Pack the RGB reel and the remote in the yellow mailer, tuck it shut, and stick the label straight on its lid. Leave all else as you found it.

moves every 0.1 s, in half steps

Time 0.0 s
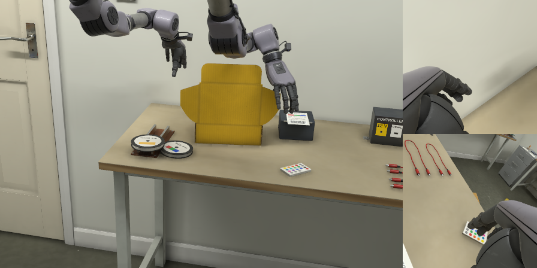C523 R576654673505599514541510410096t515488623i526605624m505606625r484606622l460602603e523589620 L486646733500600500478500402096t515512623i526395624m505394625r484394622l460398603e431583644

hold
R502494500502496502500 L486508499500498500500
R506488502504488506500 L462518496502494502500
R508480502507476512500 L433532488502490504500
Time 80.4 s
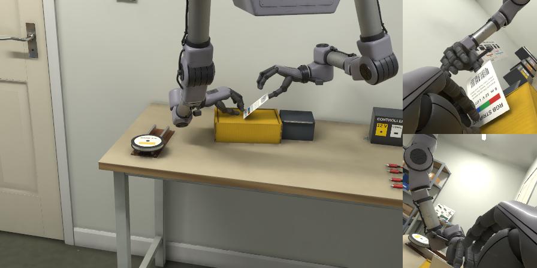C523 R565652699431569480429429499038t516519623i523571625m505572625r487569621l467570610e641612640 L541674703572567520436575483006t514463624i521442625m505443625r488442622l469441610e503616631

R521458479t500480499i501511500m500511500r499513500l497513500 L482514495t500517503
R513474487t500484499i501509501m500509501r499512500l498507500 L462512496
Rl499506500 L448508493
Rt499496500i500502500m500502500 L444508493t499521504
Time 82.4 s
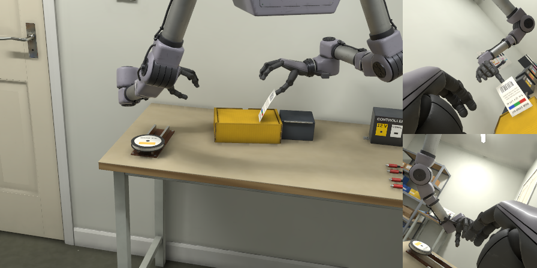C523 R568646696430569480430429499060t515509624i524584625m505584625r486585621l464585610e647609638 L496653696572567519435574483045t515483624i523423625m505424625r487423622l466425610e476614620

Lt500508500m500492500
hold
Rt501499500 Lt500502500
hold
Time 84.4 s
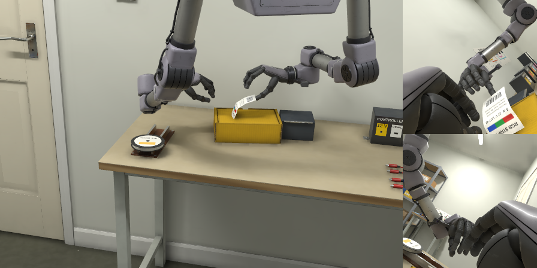C523 R552655703427565481434425500041t515509624i522565625m505565625r488566621l466574610e626617643 L515661700572567519436575483004t515462623i521444624m505442625r488442622l469441609e488616625

R524542501i500495500m500495500r500495500l501497500 L530514508t501494498i500503499m500502499
R520538501500500502500i499495500m500495500r500495500l501496500 L532514506t501489496i500505498m500503499
R516536499i499495500m500495500r500495500l501496500 L530514506t500503501i500498501m500499501
R514534499500500502500i499494500m500495500r500495500l501495499 L528512506
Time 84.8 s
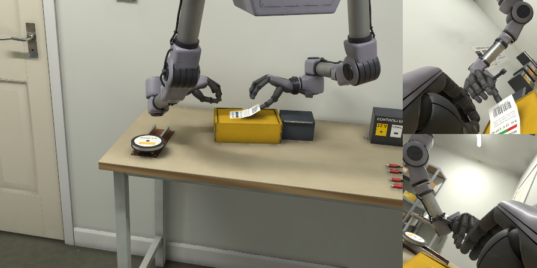C523 R557664703425563481435424500035t515509624i521559626m505559625r488560622l467570610e628616647 L522664702572567519435575483000t515457622i521445624m505445624r488442622l469441609e492616627

R510528501i499494500m500495500r500495500l501494499 L522510505m500498501
R506516500i499494500m500495500r500495500l501494500 L514506503
R502506500i500495500m500495500r500495500
Rt500510500i500498499m500500499r501494500l501495500
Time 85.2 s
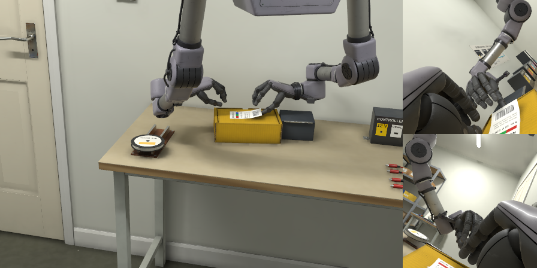C523 R558668703424563481436423500029t515509624i521552626m505553626r489553622l469563609e628616649 L525666703572567519435574483005t515463624i521443625m505443625r488442622l469441609e494616628

Rt500513499i500498498m500501499l502492500
Ri500498498l502490500
Rt500511499i500496499m500495500r500497500l502490500
Rm500494500
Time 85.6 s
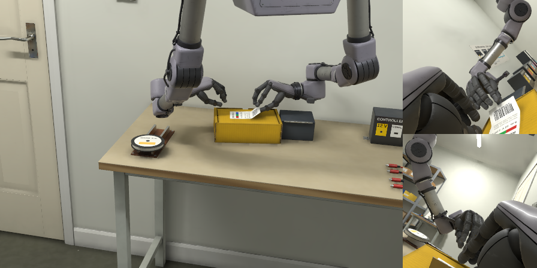C523 R558668703425563481436423500011t515522623i520545624m505552625r489549622l471552610e628616649 L525666702572567519435574483006t515463624i521443625m505443625r488442622l469441609e494616628

Rt500506500i500498500m500494500
Rt500505500m500495500l500498500
Rt500505500
Rt501505499m500498499 L502502500
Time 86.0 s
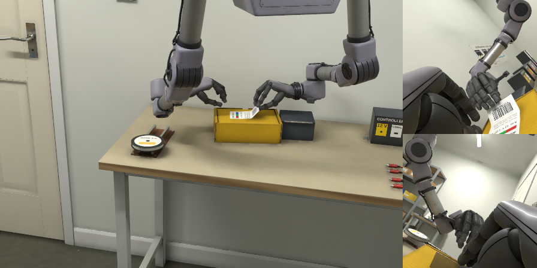C523 R558668703425563481436423500000t515529623i520543623m505545625r489547622l472549610e628616649 L525666702572567519435574483006t515463624i521443625m505443625r488442622l469441609e494616627

R502502500500498500500 L518504501
R502504502500496500500 L538508502
R504506502500494500500i500499500 L554510503
R504504504500494500500t500503500 L560510501
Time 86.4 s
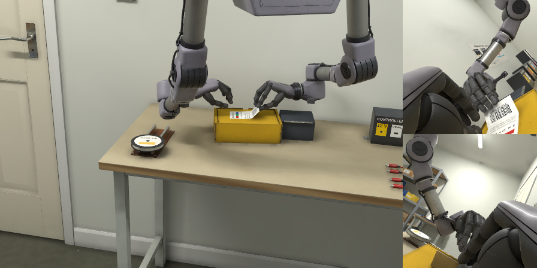C523 R559668703425563479436423498000t515530623i520543623m505544624r489547622l472548610e627616651 L532667703572567518435574483006t515463624i521443625m505443625r488442622l469441609e498617628

Rt500502500 L558512501
Rt499502500 L556514503
L550514503
L540514500
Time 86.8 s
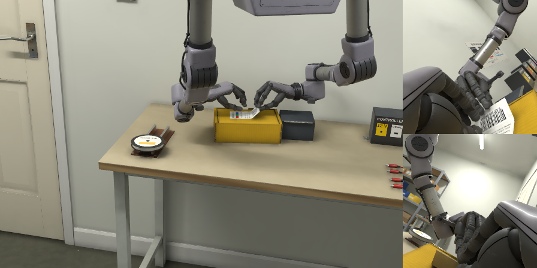C523 R559669703425563478436423498000t516531624i520544623m505544624r489547622l472548610e627616652 L544670703572567518435574483006t515463624i521443625m505443625r488442622l469441609e505617629

L524518499
Ri500498499 L512520501
L504518502
L502516500
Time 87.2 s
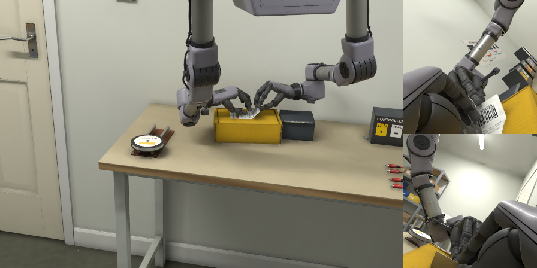C523 R559669704425563478436423498000t515531624i520543623m505544624r489547622l472548610e627616652 L548674703572567519435575483004t516462624i521443625m505443625r488442622l469441609e506616631

L500514500
Rt500503499 L500510498t499505501
L502508498t499507502
Lt498510503
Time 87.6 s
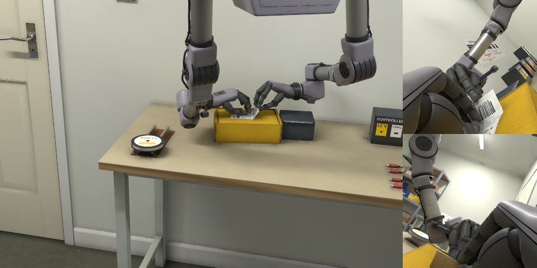C523 R559669704425563478436423497000t515531623i520543623m505544624r489547622l472548610e627616652 L548676703572567519435575483000t516456622i521443625m505443625r488442622l469441609e506616633

Lt498512504
Lt498513504
Lt498515504
Lt498516504
Rt501502500i500499500 Lt497518504
Rt500501500 Lt497519504
Rt500499500i500500499 L502508498t497520504
R500502498i500501500m500501500r500501500l500501500 Lt497521504
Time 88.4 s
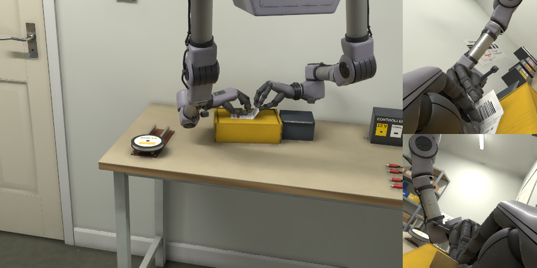C523 R559669704425563478436423497000t515530624i520543623m505544624r489547622l472548610e627616652 L548676703572566519436575483000t516457623i521443625m505443625r488442622l469441609e506616633

Rt500499500m500502500r500502500l500502500 Lt497523504
Rt500498500i500502500m500502500r500502500 Lt496524504
Rt500496500i500503500m500503500r500503500l499503500 Lt496525504
R500500500t500491500i501510501m500508500r499508500l498507500 Lt496526504
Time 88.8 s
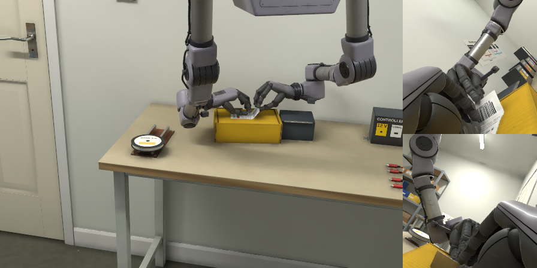C523 R559669704425563478436423497002t515529623i520545623m505547624r489549622l471550610e627616652 L548675703572566519436575483000t516458623i521443625m505443625r488442622l469441609e506616633

Rt500487501i502517502m500516501r499510500l497516501 Lt495527504
Rt500485501i502519502r499513500l497516500 L502510498t495528504
Rt500488500m500514501 Lt495529503
Rt499492500i501507501r499509500l499505499 Lt495530503
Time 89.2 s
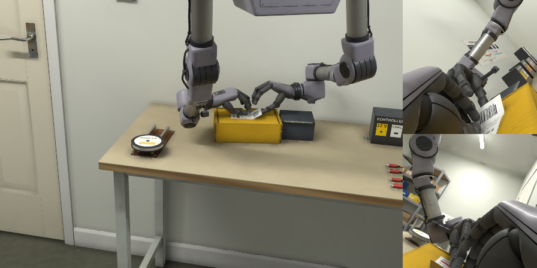C523 R559669704426563478436423497035t516514624i522565625m505563625r488563622l468567610e627616652 L548675704573566519436575483001t516459623i521443625m505443625r488442622l469441609e506616633

Lt494531503
Rt499499500 Lt494531504
R500500500t499501500i500501500l500501500 Lt494532504
Rt499503500
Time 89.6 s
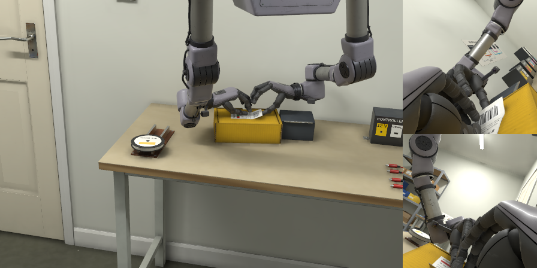C523 R559669704425563478436423498041t515511624i522568625m505568625r487568622l467569609e627616652 L548675704573566519436575483002t516460623i521443625m505443625r488442622l469441609e506616632

Rt499504501 Lt494533503
R500502500t499504501 Lt494534503
R500502500t499503500
R502502500t499503500 Lt493535503
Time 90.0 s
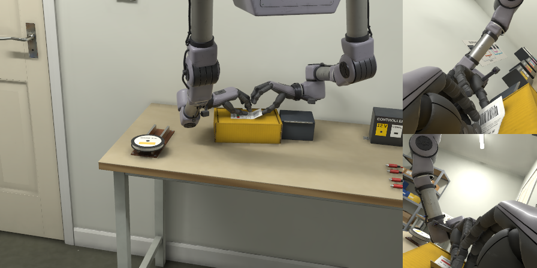C523 R559669704426563478436423498038t515516625i522568625m505568625r487568622l467569609e627616652 L548675704573566519436575483003t516460623i521443625m505443625r488442622l469441609e506616632

R504500498
R510500499
R514500499t499501500 Lt493534502
hold
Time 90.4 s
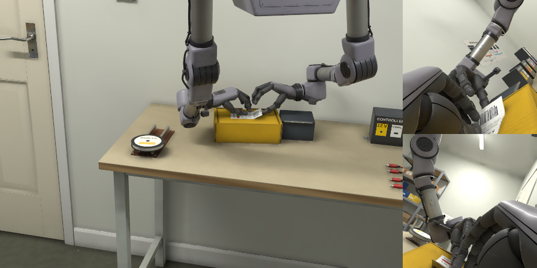C523 R561669704425563478436423497035t514518625i522568625m505568625r487568622l467569609e628616652 L548675704573566518436575483002t516460624i521443625m505443625r488442622l469441609e506616632

Rt501501500 Lt493533502
R500500500
Rt501502500
R502500500t500503500
R514496499t500503500 L500510498
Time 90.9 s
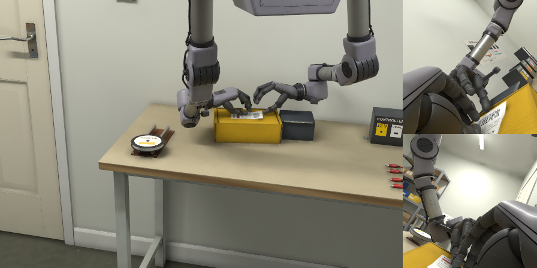C523 R562669704425563478436423497034t515520625i522568625m505568625r487568622l467569609e628616652 L548675704573566518436575483003t516460623i521443625m505443625r488442622l469441609e506616632

R528490500t500503500 L502508498
R538480498t500503500 L506506498
R542470498t500503500 L512508499
R546462497t500503500 L518510499
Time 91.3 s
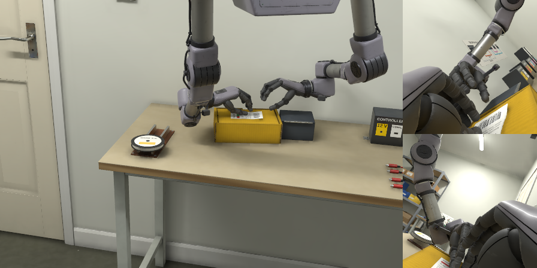C523 R569665704425563478436423497030t515523625i522568625m505568625r487568622l467569609e636614651 L549674704572566518436575483007t515465624i521443625m505443625r488442622l469441609e507616632

R550454497t500500499i500502500m500502500r500502500l500502500 L528512500
R549448491t500496500i501506500m500506500r499506500l499505500 L536512498t495527502
R541446482t500492500i501509500m500509500r499509500l498508500 L538514496
R533448474t500489500i501510500m500510500r499510500l498510500 L538514492t498524503
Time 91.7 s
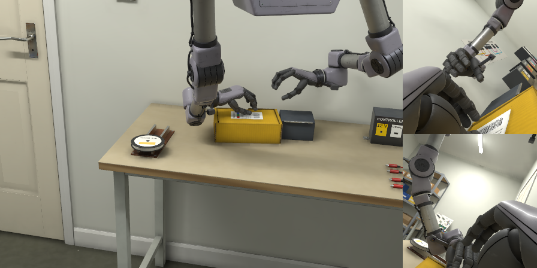C523 R578654702426563478436423497038t515521624i523574625m505574625r487574622l466574609e651608647 L554674704572567519435575484009t511467624i521443625m505443625r488442622l469441609e510616631

R528448471t500489500i501510500m500510500r499511500l498508500 L538514492t500523503
R526454473t500492500m500507500 L540516492t501522503
R523462477l499504500 L534516492t503521503
R515478487r500501500 L511516491t504521503
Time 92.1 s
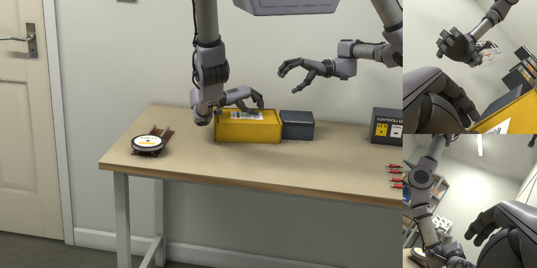C523 R584644696426563478436423497059t515510624i524584625m505584625r486585622l464583609e663599644 L560674705572567519435575484009t511466624i521443625m505443625r488442622l469441609e514616631

L486516491t504520503
L468516492t505520503
L454514491
L448512493t502522503
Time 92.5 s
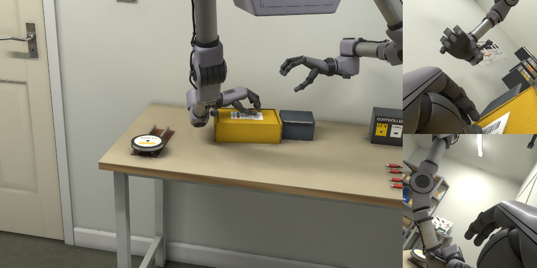C523 R585643696425563478436423497060t515509624i524584625m505584625r486585622l464585609e665599644 L555674704573566519436575484004t517462624i521443625m505443625r488442622l469441609e510616632

R498500498 L450510495
L454510495t498523503
L454510495t496524503
L456510496t495524503
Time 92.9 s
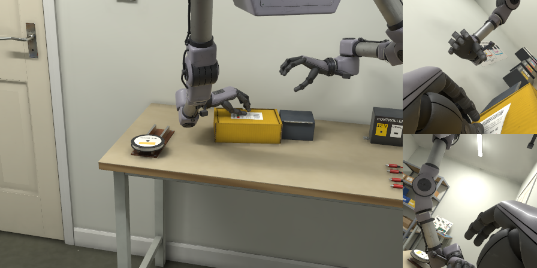C523 R585643696425563478436423497060t515509624i524584625m505584625r486585622l464585609e665599644 L546675704573566519436575483003t519461624i521443625m505443625r488442622l469441609e505616633

L460508496t494525503
L460508496t494525503
L460506498t494525502
L460490498t494525502
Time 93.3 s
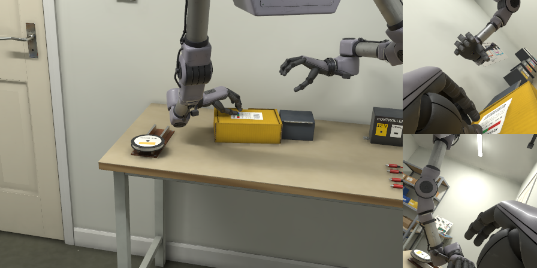C523 R585643696425563478436423497060t515509624i524584625m505584625r486585622l464585609e665599644 L538674704573566519436575483005t516462624i521443625m505443625r488442622l469441609e500616633

L458472496t495526502i500498500m500499500r500499500l500499500
L452454491t496525501i500495500m500495500r500495500l499495500
L443438489t499519499i501492500m500492500r499492500l498493500
L437432487t502500499i501490500m500490500r499490500l498492500
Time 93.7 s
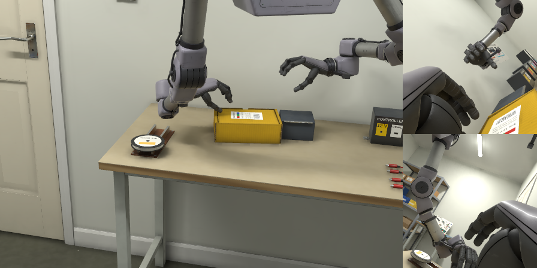C523 R584643696425563478436423497060t515509624i524584625m505584625r486585622l464585609e665599644 L528665703572567519435574483038t511491626i522438625m505438625r488437622l469437609e496617626

L433434480t503491499i501489500m500489500r499490500l498491500
L445446481t503492499i501489500m500489500r499489500l498489500
L461460488t502500499i501489500m500489500r499489500l498489500
L480480493t501506500i501489500m500489500r499489500l498492500
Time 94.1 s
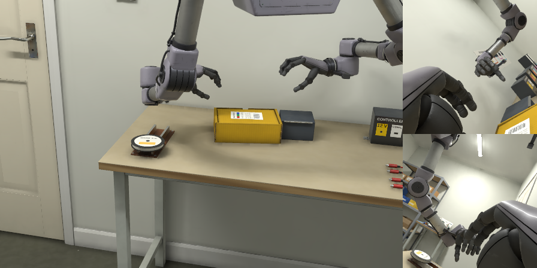C523 R584643696425563478436423497060t515509624i524584625m505584625r486585622l464585609e665599644 L516653699572567519435574483045t515484624i523424625m505424625r487424622l466424609e489617620

Lt500507500i501492500m500492500r499492500l498492500
Lm500495500
L500500502
hold
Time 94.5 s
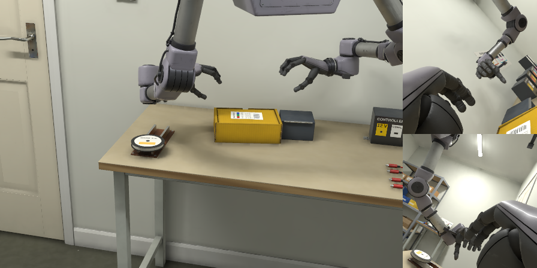C523 R584643696425563478436423497060t515509624i524584625m505584625r486585622l464585609e665599644 L515652699572567519435574483060t515491624i524416625m505416625r486416622l464416609e488617619

hold
hold
hold
hold
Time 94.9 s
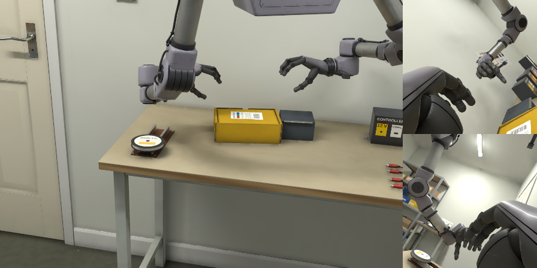C523 R584643696425563478436423497060t515509624i524584625m505584625r486585622l464585609e665599644 L515652699572567519435574483060t515491624i524416625m505416625r486416622l464416609e488617619

hold
hold
hold
hold
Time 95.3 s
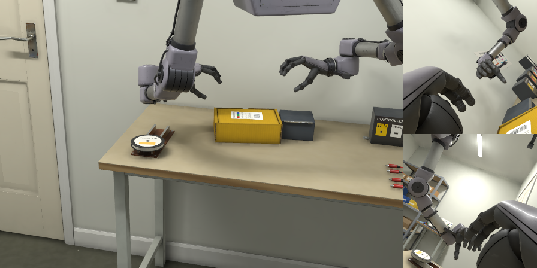C523 R584643696425563478436423497060t515509624i524584625m505584625r486585622l464585609e665599644 L515652699572567519435574483060t515491624i524416625m505416625r486416622l464416609e488617619

done
